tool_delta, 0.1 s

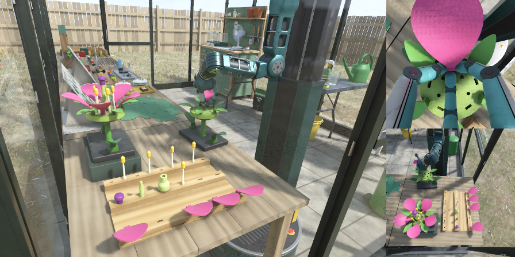R 76 337 1044, 14 93 34, 62 19 -76, 9, tips 0 -14 152, 15 8 152, -7 4 150. Base. Camera 509, 2 41 91, 100 -4 0

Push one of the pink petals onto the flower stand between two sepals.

R497502505500500500491t500505498i494497497m500501500
